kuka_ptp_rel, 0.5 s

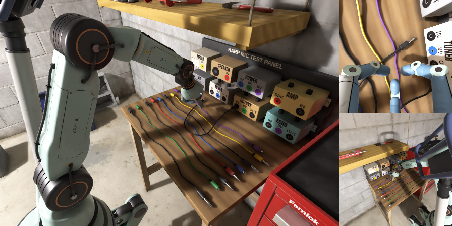R joints -12 6 104 2 25 51, 572 131 50, 48 16 -86, 68 -69 25, 22, tips 0 -19 132, 17 9 132, -17 9 132. Torso joints 8. Base. Camera 96 -428 535, 40 70 -60, 84 -53 -6

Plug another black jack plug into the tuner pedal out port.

PTP_REL {A1 -2.79, A2 6.65, A3 -8.45, A4 -8.62, A5 1.75, A6 12.03}
GRIP(22.5)
